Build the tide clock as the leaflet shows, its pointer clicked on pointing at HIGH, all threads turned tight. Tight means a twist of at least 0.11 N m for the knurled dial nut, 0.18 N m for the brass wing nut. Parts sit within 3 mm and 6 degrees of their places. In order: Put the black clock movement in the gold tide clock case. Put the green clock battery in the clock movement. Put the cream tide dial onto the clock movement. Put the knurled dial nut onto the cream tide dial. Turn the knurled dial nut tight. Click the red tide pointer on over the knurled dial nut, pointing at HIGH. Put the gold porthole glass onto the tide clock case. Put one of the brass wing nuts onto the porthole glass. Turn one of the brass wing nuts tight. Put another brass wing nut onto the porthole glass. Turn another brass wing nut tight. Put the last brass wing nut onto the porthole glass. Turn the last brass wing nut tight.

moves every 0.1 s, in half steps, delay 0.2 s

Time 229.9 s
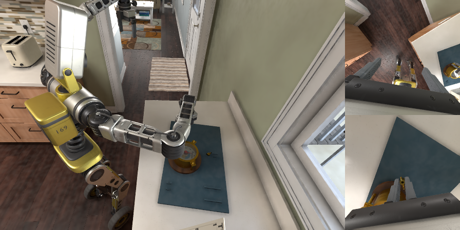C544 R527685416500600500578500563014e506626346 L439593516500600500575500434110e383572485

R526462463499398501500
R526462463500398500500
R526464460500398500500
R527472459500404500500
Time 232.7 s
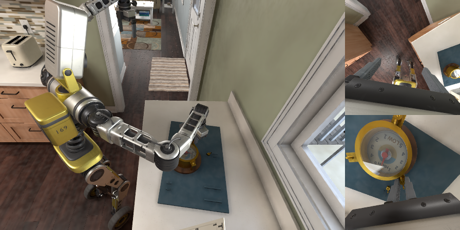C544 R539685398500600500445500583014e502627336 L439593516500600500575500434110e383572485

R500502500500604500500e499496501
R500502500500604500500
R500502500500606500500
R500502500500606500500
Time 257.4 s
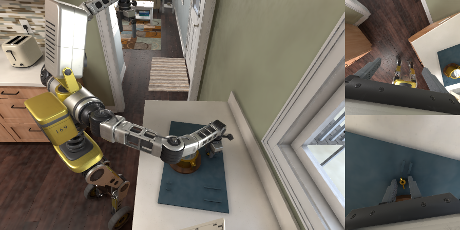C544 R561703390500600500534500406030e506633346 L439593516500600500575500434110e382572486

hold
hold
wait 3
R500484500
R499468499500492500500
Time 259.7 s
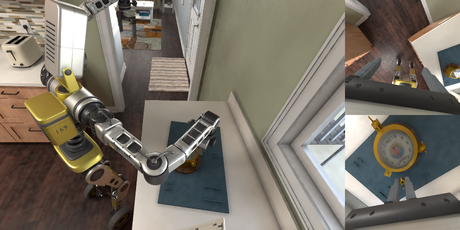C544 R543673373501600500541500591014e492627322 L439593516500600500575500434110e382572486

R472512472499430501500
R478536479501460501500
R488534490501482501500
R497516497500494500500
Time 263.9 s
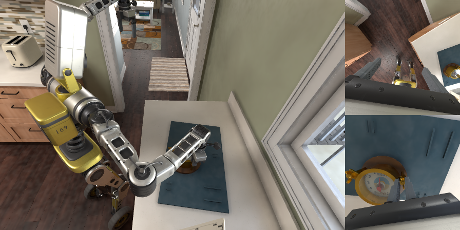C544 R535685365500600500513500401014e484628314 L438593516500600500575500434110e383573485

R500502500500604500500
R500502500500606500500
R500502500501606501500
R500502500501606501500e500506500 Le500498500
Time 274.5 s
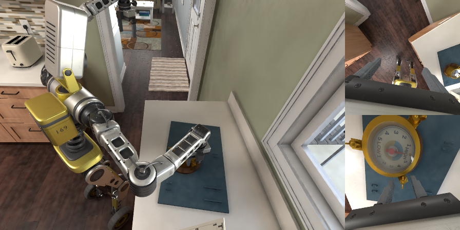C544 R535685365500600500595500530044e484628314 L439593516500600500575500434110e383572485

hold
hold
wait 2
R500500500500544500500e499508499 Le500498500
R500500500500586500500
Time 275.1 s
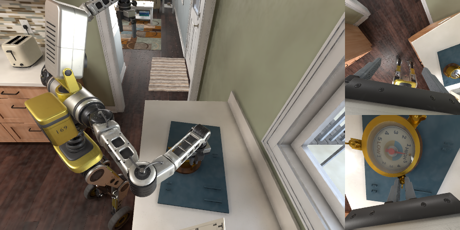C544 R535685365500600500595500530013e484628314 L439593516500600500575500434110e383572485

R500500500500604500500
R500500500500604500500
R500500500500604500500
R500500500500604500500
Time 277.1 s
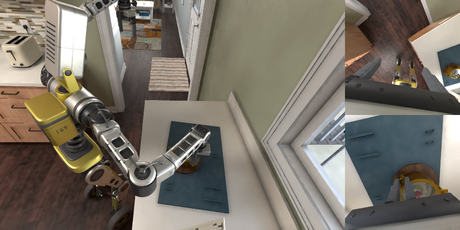C544 R535685365500600500401500515013e484628314 L439593516500600500575500434110e383572485

R499500499500492500500
R499500499500472500500
R500500500500440500500
R501500501500410500500
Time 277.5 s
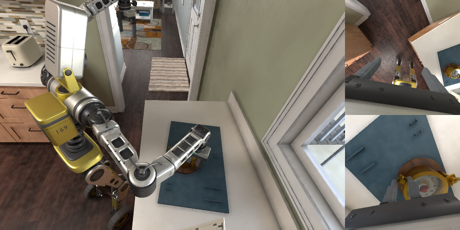C544 R535685365500600500408500539042e483628314 L439593516500600500575500434110e383572485

R501500501500396500500
R500500500500392500500e501504501
R500500500500392500500 Le497496503
R500500500500392500500e500502500
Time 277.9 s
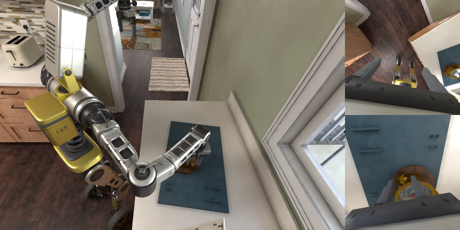C544 R535685365500600500402500482044e483628314 L439593516500600500575500434110e383572485

R500500500500392500500 Le496494501
R500500500500392500500e499504501
R500500500500394500500
R500500500500394500500
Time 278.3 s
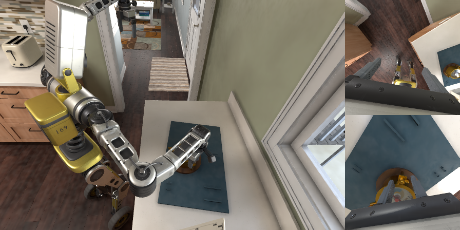C544 R535685365500600500444500417044e484628314 L438593516500600500575500433110e383572485

R500500500500392500500
R500500500500392500500e500502500
R500500500500394500500 Le499498501
R500500500500394500500e499502499
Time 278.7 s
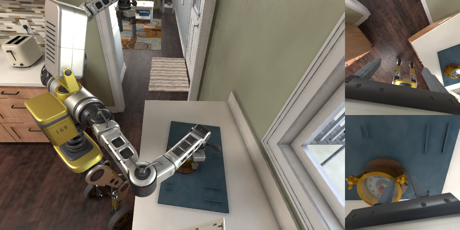C544 R535685365500600500520500402044e484628314 L439593516500600500575500434110e383572485

R500500500500392500500
R500500500500392500500
R500500500501392501500
R500500500501392501500e500504500 Le500498500
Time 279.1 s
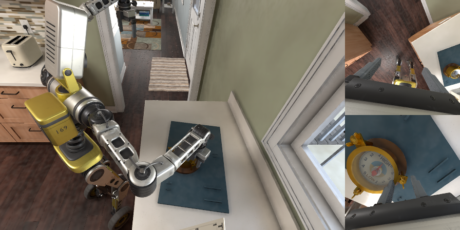C544 R535685365500600499584500446044e484628314 L438593516500600500575500434110e383573485

R500500500500394500500
R500500500500394500500
R500500500500392500500
R500498500500392500500
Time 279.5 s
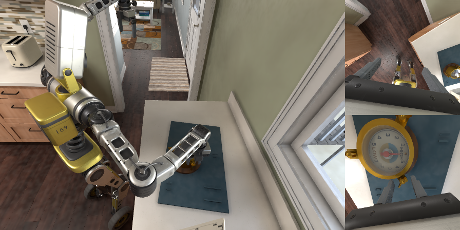C544 R535685365500600500598500522044e484628314 L439593516500600500575500433110e383572485

R500500500500394500500e500506500 Le500498500
R500500500500394500500
R500500500500392500500
R500500500500392500500
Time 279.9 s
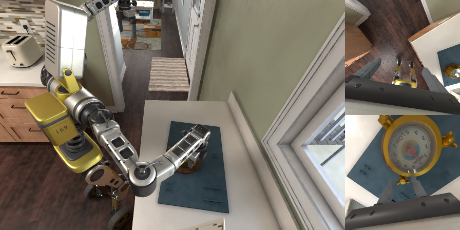C544 R535685365500600500553500585044e484628314 L439593516500600500575500434110e383572485

R500500500500392500500
R500500500500400500500
R500500500500438500500
R500500500500478500500
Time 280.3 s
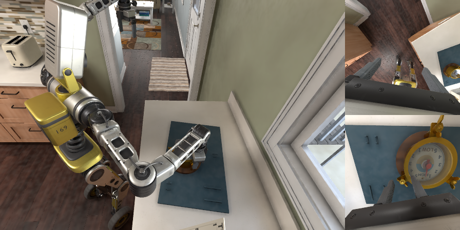C544 R535685365500600500477500597044e483628314 L439593516500600500575500434110e383572485

R500500500500496500500
R500500500500500500463
hold
hold
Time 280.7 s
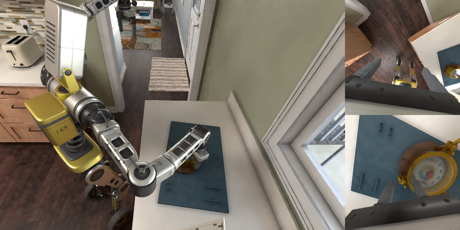C544 R535685365500600500451500587044e483627314 L439593516500600500575500434110e383572485

hold
hold
hold
R500500500500544500500e501508501 Le500498500
R500500500500586500500
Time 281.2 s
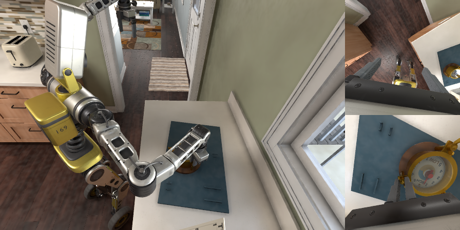C544 R535685365500600500451500587013e483627314 L439593516500600500575500434110e383572485

R500500500500604500500
R500500500500604500500
R500500500500606500500
R500500500500606500500e500502500
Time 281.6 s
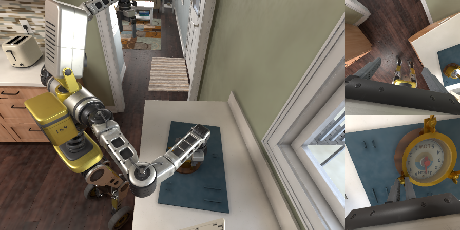C544 R535685365500600500508500600013e483628314 L439593516500600500575500434110e383572485

R500500500500606500500
R500500500500604500500
R500500500500604500500
R500500500500606500500e500504500 Le500498500
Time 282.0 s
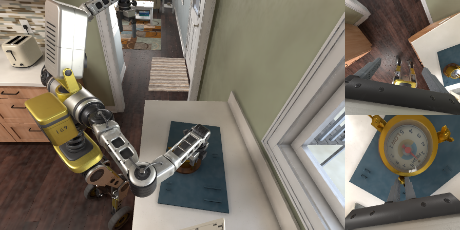C544 R535685365500600500576500565013e484628314 L439593516500600500575500434110e383572485

R500500500500606500500
R500500500500606500500
R500500500500606500500
R500500500500606500500
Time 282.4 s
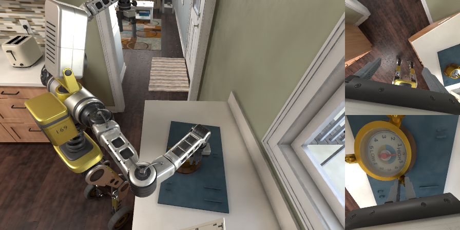C544 R535685365500600500600500493013e484628314 L439593516500600500575500434110e383572485

R500500500500606500500e499506499 Le500498500
R500500500500606500500
R500500500500604500500
R500500500500604500500
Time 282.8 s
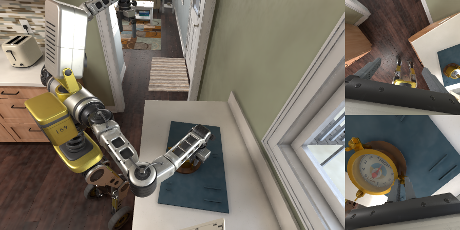C544 R535685365500600500566500425013e484628314 L439593516500600500575500434110e383572485

R500500500500606500500
R500500500500606500500
R500500500500606500500e500506500 Le500498500
R500500500500606500500
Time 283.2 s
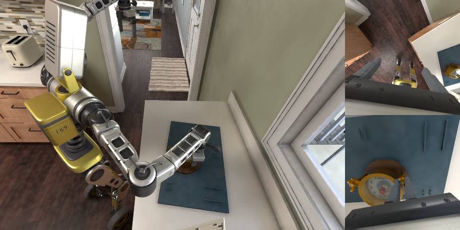C544 R535685365500600500495500400013e484628314 L439593516500600500575500434110e383572485

R500500500500606500500
R500500500500600500500
R500500500500564500500
R500500500500526500500
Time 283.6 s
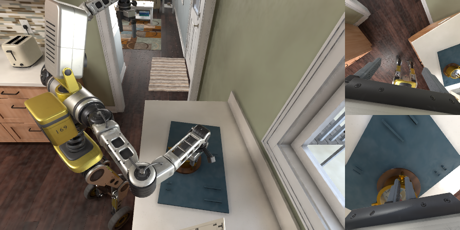C544 R535685365500600500427500431013e483628314 L439593516500600500575500434110e383572485

hold
hold
hold
R500500500500504500530
hold
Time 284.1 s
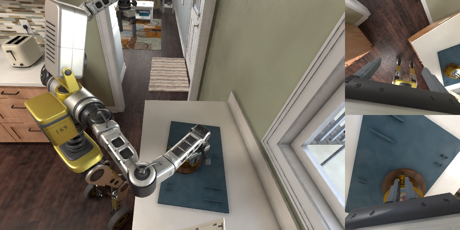C544 R535685365500600500416500446014e483628314 L439593516500600500575500434110e383572485

hold
hold
hold
hold
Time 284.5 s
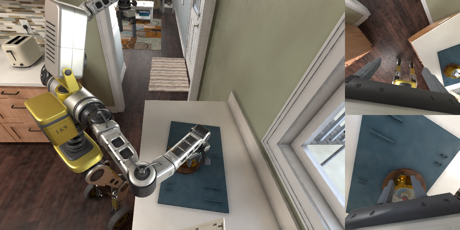C544 R535685365500600500415500447044e483628314 L439593516500600500575500434110e383572485

R500482500
R499460499500502500536
R495438491500506500500
R490426477500510500500e488506492
R477436451500516500500e471512480
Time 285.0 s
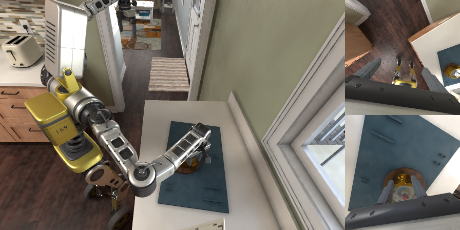C544 R535681365500600500415500448058e483628314 L439593516500600500575500434110e383572485

R465458429499520501500
R459474416499520501500e434496457
R460480415500520500500e427476458 Le498502504
R465484426501516501500e428462465
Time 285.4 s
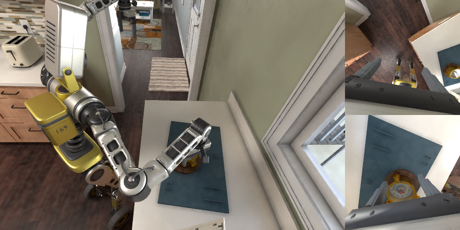C544 R530668355500600500410500457080e477630309 L439593516500600500575500434110e383572485

R474486442500510500500e444462478
R486490467499506501500e472476490
Re493490498
R500502500500500500500
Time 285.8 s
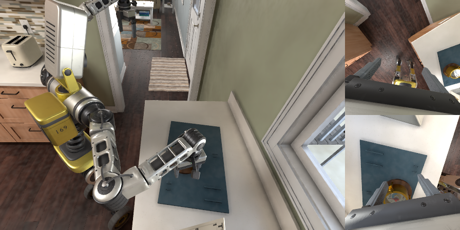C544 R523664339500600500405500468080e462623302 L438593516500600500575500434110e383572485

hold
hold
hold
hold
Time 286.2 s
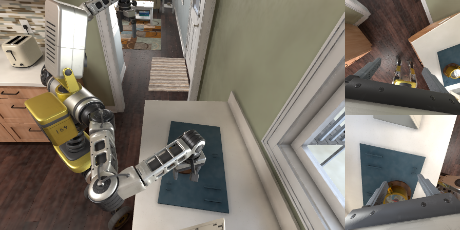C544 R522664338500600500405500469080e461622302 L439593516500600500575500434110e383572485

hold
hold
hold
hold
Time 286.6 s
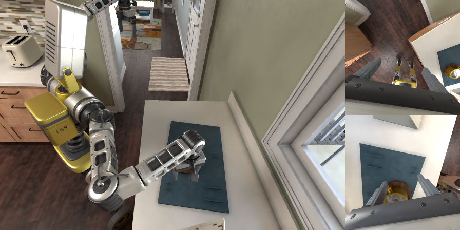C544 R522664338500600500405500469080e461622302 L439593516500600500575500434110e383572485

hold
hold
hold
hold
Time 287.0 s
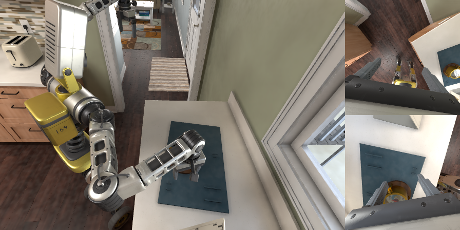C544 R522664338500600500405500469080e461622302 L439593516500600500575500434110e383572485

done
